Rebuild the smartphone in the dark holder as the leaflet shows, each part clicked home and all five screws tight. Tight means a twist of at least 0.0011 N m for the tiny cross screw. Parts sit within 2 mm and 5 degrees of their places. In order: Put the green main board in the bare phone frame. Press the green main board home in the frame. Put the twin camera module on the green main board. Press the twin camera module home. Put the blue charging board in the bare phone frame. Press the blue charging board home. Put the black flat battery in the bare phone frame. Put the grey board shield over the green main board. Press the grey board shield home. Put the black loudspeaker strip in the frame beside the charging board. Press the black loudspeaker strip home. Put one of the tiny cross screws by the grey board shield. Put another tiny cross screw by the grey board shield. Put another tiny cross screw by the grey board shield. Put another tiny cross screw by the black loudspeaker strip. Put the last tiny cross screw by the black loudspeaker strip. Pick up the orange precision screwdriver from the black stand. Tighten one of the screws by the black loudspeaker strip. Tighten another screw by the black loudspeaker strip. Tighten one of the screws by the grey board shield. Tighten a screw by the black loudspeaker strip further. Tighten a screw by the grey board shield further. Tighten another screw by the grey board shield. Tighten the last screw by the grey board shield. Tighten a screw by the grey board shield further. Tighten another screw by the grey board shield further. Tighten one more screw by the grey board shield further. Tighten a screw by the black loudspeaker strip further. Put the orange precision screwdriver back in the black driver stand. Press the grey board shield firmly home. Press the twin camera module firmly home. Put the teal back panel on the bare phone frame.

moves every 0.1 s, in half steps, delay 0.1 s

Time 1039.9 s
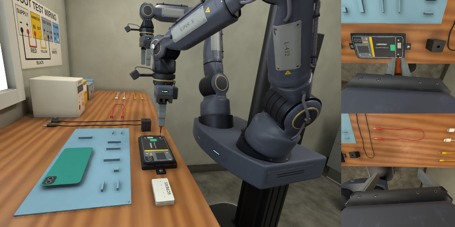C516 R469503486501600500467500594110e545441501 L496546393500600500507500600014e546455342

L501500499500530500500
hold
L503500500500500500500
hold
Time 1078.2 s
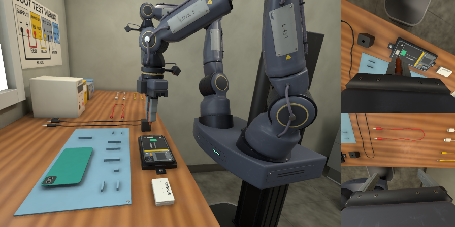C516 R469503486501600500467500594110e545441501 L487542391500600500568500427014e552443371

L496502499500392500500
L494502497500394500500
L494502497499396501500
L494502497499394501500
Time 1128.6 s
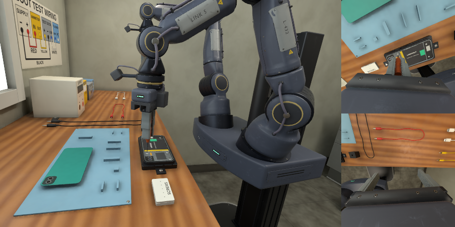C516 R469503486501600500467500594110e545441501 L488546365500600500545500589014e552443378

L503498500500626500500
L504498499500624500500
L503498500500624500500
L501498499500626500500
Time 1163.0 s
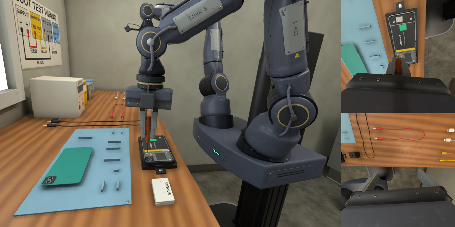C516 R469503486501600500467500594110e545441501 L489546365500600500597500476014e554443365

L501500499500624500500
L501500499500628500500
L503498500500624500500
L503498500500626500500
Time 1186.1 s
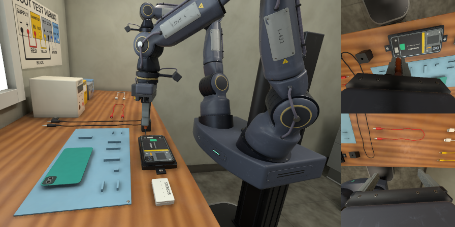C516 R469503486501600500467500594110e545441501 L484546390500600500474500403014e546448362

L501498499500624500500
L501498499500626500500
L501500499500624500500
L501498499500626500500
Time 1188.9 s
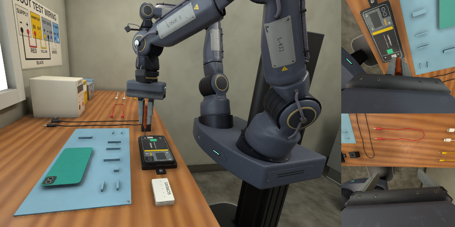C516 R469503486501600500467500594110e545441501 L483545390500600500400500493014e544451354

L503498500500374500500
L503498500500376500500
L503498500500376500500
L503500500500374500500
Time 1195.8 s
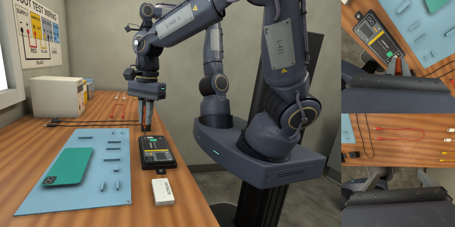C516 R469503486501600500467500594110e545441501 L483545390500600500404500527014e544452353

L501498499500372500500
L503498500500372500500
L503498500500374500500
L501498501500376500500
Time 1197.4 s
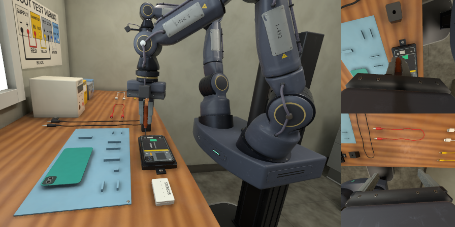C516 R469503486501600500467500594110e545441501 L483545390500600500599500516014e549445381

L503500500500374500500
L503500500499376501500
L501500499499380501500
L501500499500424500500
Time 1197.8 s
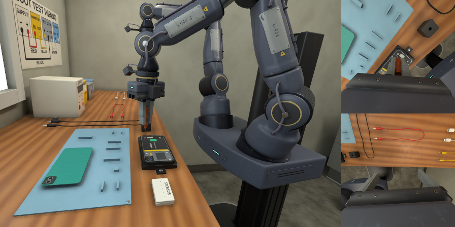C516 R469503486501600500467500594110e545441501 L483545390500600500550500587014e550445391

L501498499500470500500
hold
hold
L501502499500500500500
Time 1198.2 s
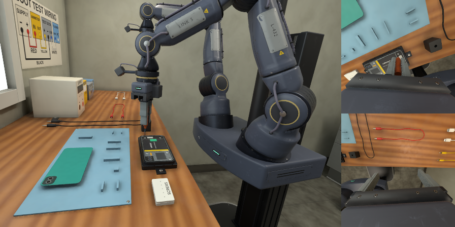C516 R469503486501600500467500594110e545441501 L483545390500600500528500596014e550445392

L501504499500508500500
L503504500500548500500
L503500500500594500500
L503500500500620500500
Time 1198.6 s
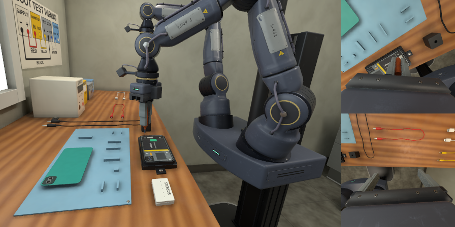C516 R469503486501600500467500594110e545441501 L483546390500600499557500582014e550445389

L503500500500626500500
L504498499501626499500
L504498499501626499500
L501500499501626501500
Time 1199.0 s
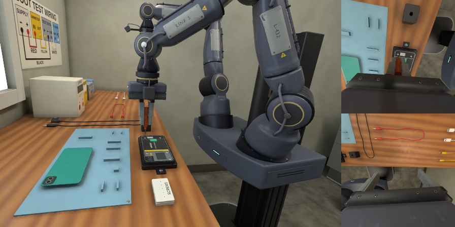C516 R469503486501600500467500594110e545441501 L484546390500600500600500507014e548445379

L503500500501626501500
L503498500500626500500
L501498499500626500500
L503500497500628500500
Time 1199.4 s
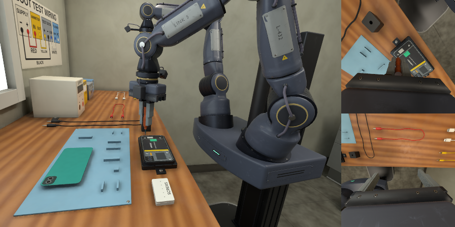C516 R469503486501600500467500594110e545441501 L484546390500600500568500427014e547446371

L503500497500626500500
L503498500500624500500
L501498499500626500500
L501500499500628500500
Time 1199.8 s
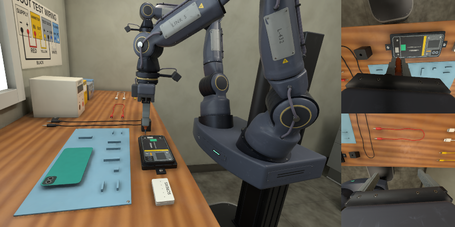C516 R469503486501600500467500594110e545441501 L484546390500600500486500401014e546447364

L501500499500626500500
L501500499500626500500
L501498499500626500500
L501498499500628500500
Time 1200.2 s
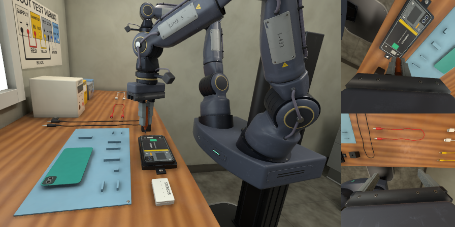C516 R469503486501600500467500594110e545441501 L483546390500600500414500449014e544450357

L501500499500626500500
L503500500500626500500
L503500500501626501500
L501498501501626501500
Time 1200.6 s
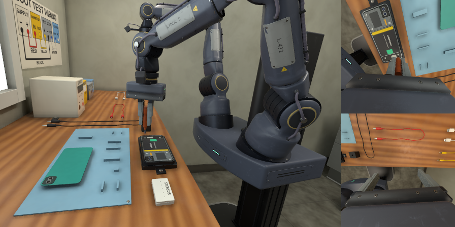C516 R469503486501600500467500594110e545441501 L483546390500600500407500536014e542453351

L500498500500624500500
L501498501500624500500
L501500501501626501500
L503500500501626501500
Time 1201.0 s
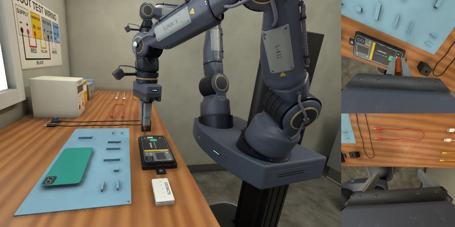C516 R469503486501600500467500594110e545441501 L483546390500600500469500595014e540458345

L501500499500618500500
L503498500500574500500
L501498501500530500500
hold
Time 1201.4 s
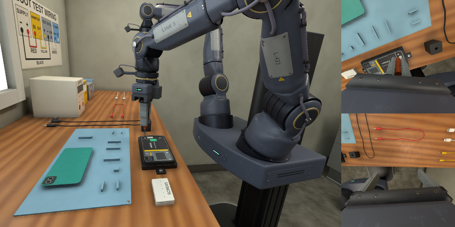C516 R469503486501600500467500594110e545441501 L483546390500600500525500597014e539461341

L501500499
hold
L503496500
L503492500500492500500
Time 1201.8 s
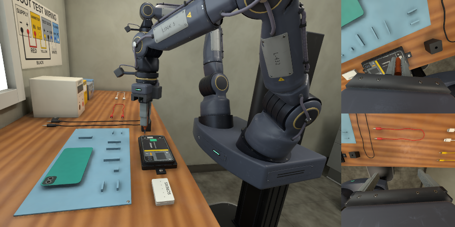C516 R469503486501600500467500594110e545441501 L483546390500600500525500597014e539461341

L503492500500450500500
L501496499500406500500
L503498500499382501500
L503498500499376501500
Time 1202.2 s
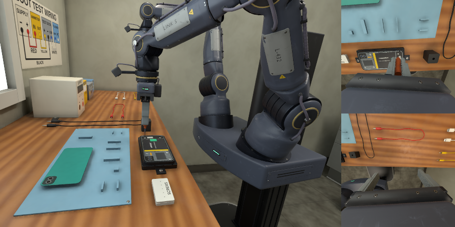C516 R469503486501600500467500594110e545441501 L483545390500600500472500596014e541457345

L504498499500372500500
L501498499500374500500
L501500499500374500500
L501498499500372500500
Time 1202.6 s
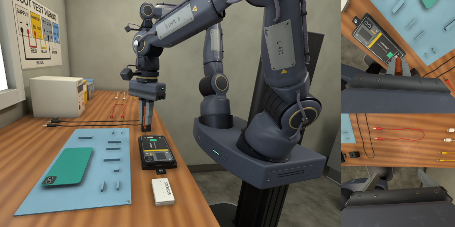C516 R469503486501600500467500594110e545441501 L483545390500600500407500537014e543453351

L504498499500376500500
L503498500500372500500
L503498500500376500500
L503498500500372500500
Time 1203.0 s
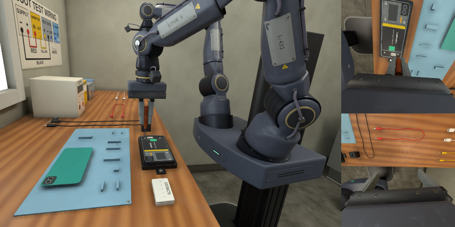C516 R469503486501600500467500594110e545441501 L483545390500600500412500452014e545450357

L503498500500372500500
L503500500500374500500
L503498500500372500500
L503498500500372500500
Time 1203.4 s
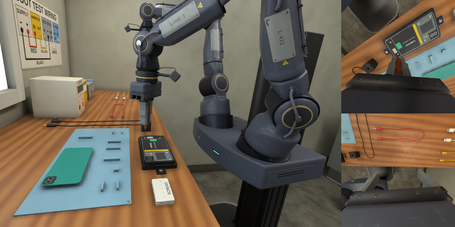C516 R469503486501600500467500594110e545441501 L484545390500600500484500401014e546447364

L501498501500374500500
L501500501500372500500
L503500500500372500500
L503498500499376501500
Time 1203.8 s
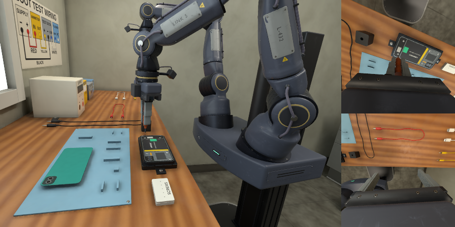C516 R469503486501600500467500594110e545441501 L484545390500600500567500425014e548446371

L501498499499374501500
L500498500500372500500
L501500499501372501500
L501500499500376500500
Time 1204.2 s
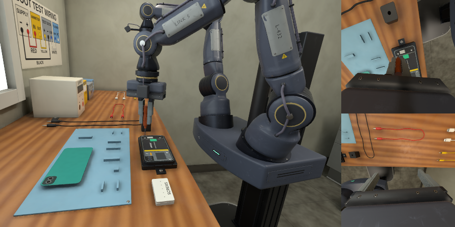C516 R469503486501600500467500594110e545441501 L483545390500600500600500506014e549445379

L503498500500376500500
L501498501500374500500
L503500500499374501500
L501500499499382501500
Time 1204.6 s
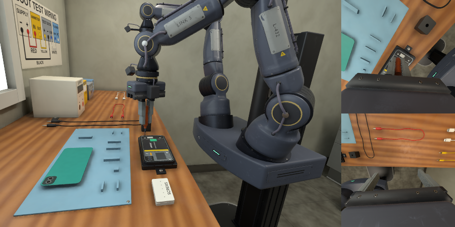C516 R469503486501600500467500594110e545441501 L483545390500600500558500582014e550445388

L501500499500426500500
L501500499500468500500
hold
hold
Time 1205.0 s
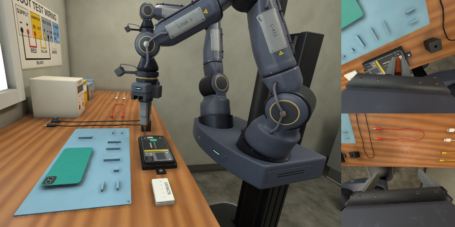C516 R469503486501600500467500594110e545441501 L483546390500600500527500596014e550446392

hold
L504500499500508500500
L504502499500550500500
L503502497500596500500
L501500499501618501500
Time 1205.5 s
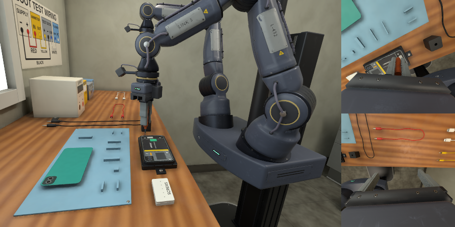C516 R469503486501600500467500594110e545441501 L483546390500600499549501587014e550445389

L501498499503624500500
L503498500500624500500
L503498500500626500500
L504500499500626500500
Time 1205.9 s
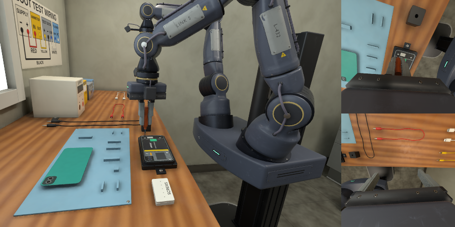C516 R469503486501600500467500594110e545441501 L483546390500600500598500518014e549445379

L503498497500624500500
L503498500500628500500
L503498500500626500500
L501498499500628500500
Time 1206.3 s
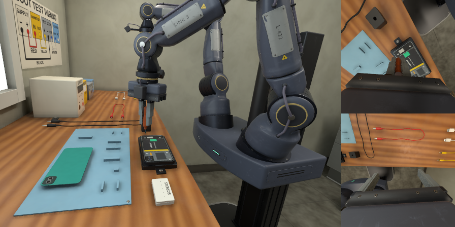C516 R469503486501600500467500594110e545441501 L484546390500600500575500434014e547446371

L503498497500624500500
L501500499500624500500
L503500500500624500500
L503500500500626500500
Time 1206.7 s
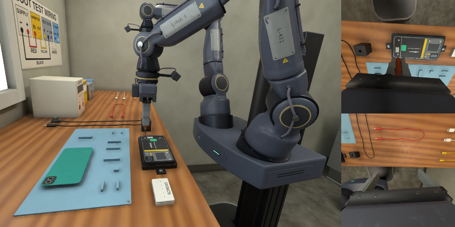C516 R469503486501600500467500594110e545441501 L484546390500600500496500400014e546448364

L501498499500624500500
L501498499500624500500
L501498499500628500500
L501500499500628500500
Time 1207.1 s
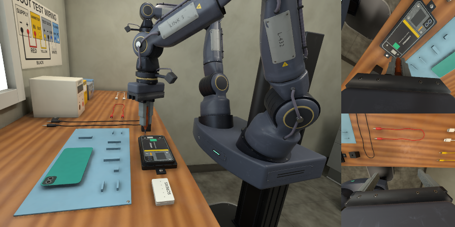C516 R469503486501600500467500594110e545441501 L483546390500600500421500439014e544450357

L501500499500628500500
L501498501500624500500
L503498500500628500500
L501500501501626501500
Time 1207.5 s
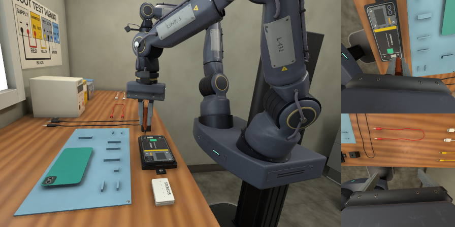C516 R469503486501600500467500594110e545441501 L483546390500600500403500525014e542453351

L501500499501626501500
L501498499500628500500
L503498500500626500500
L501500501500624500500
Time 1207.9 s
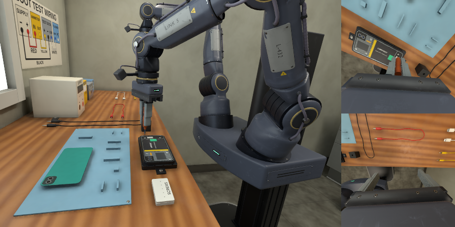C516 R469503486501600500467500594110e545441501 L483546390500600500459500591014e540458345

L501500501500616500500
L501500501500576500500
L503498500
hold
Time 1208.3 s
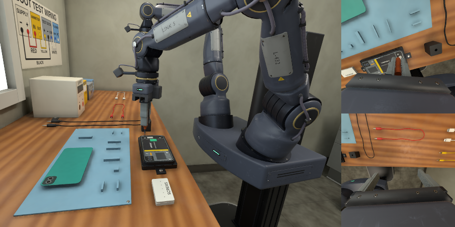C516 R469503486501600500467500594110e545441501 L483546390500600500524500597014e539461342

hold
L501496499
L501492499500492500500
L503492500500452500500
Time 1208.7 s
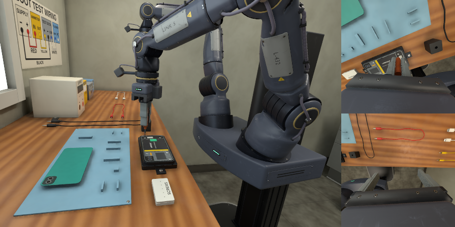C516 R469503486501600500467500594110e545441501 L483545390500600500523500597014e539460342

L503496500500406500500
L503498500499380501500
L501500499499374501500
L501498499500374500500
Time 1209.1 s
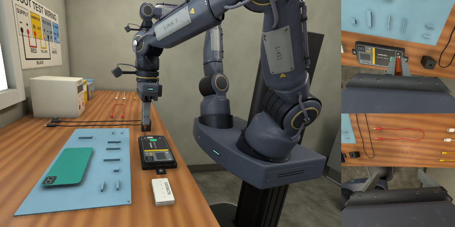C516 R469503486501600500467500594110e545441501 L483545390500600499451500587014e541456347

L501498499501372501500
L503498500500374500500
L504498499500374500500
L503498500500374500500
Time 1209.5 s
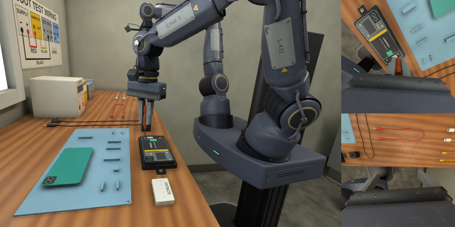C516 R469503486501600500467500594110e545441501 L483545390500600500401500516014e543452353

L503498500500374500500
L503498500500376500500
L503498500500374500500
L503500500500376500500
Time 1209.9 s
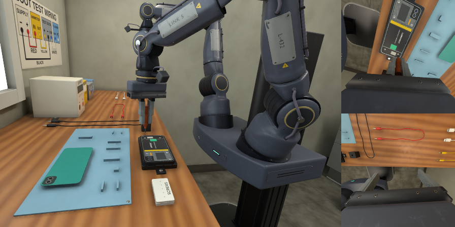C516 R469503486501600500467500594110e545441501 L484545390500600500425500433014e545449359

L503500500500372500500
L503498500500374500500
L503498500500374500500
L500500500500372500500
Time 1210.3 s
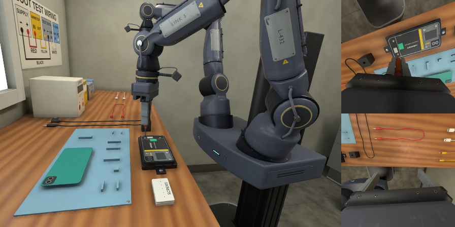C516 R469503486501600500467500594110e545441501 L484545390500600500507500400014e547447365

L500500500500384500500
L503500500500424500500
hold
hold
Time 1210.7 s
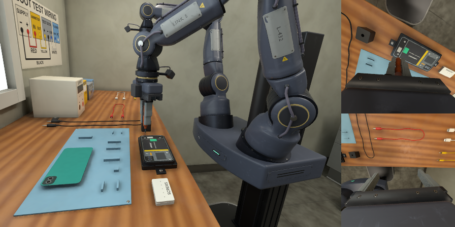C516 R469503486501600500467500594110e545441501 L484545390500600500558500419014e547446370

L501498499
hold
L501500499
L501502499499506501500
L503502500500548500500
L503502500500596500500
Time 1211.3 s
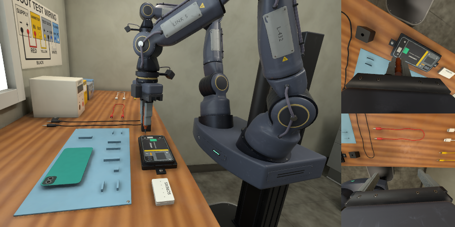C516 R469503486501600500467500594110e545441501 L484546390500600500555500416014e547446369

L501500499501622501500
L501498499500626500500
L501498499500626500500
L501500499500624500500
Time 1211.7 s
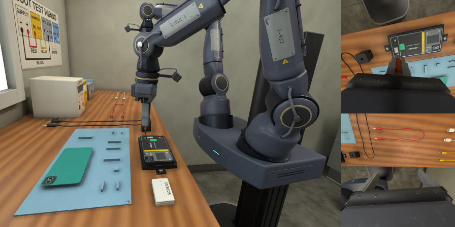C516 R469503486501600500467500594110e545441501 L484546390500600500473500404014e546448362

L501500499500624500500
L503500500500626500500
L503498500500626500500
L501498499500628500500
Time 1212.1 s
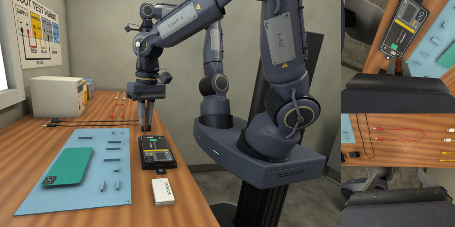C516 R469503486501600500467500594110e545441501 L483546390500600500408500460014e544451355

L500500500500624500500
L501500499500626500500
L503498500500624500500
L503498500500628500500
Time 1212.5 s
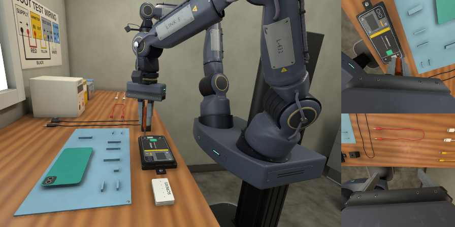C516 R469503486501600500467500594110e545441501 L483546390500600500411500545014e542454350

L501500501500628500500
L500500500501626501500
L501498501501624501500
L503500500500620500500
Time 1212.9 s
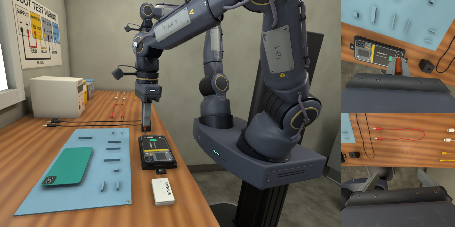C516 R469503486501600500467500594110e545441501 L483546390500600500479500598014e540459344

L503500500500578500500
L500498500500530500500
hold
hold
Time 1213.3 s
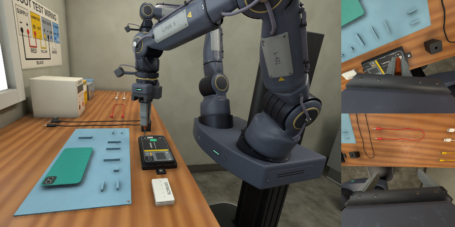C516 R469503486501600500467500594110e545441501 L483546390500600500525500597014e539461342

L503492500
L504484499500496500500
L506480491500476500500
L505482483500450500500
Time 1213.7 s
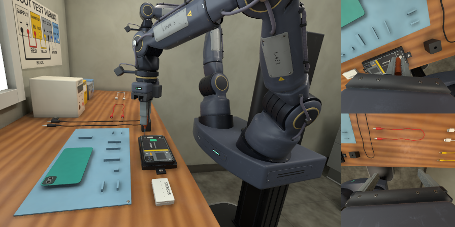C516 R469503486501600500467500594110e545441501 L483544390500600500522500597014e540459342

L507488479500424500500
L507492479500406500500
L507496479500400500500
L507496479500396500500
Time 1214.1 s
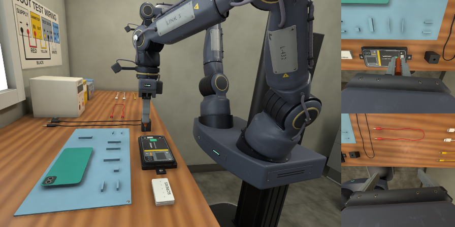C516 R469503486501600500467500594110e545441501 L484542386500600500467500595014e545455344

L507496479500398500500
L507496479499398501500
L507498479499396501500
L505498480500396500500
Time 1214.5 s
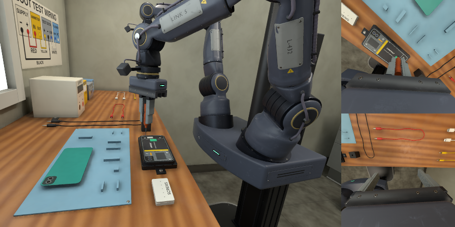C516 R469503486501600500467500594110e545441501 L485542381500600500413500549014e549451347

L507500479500398500500
L507498479500396500500
L507498479500396500500
L507500479500398500500
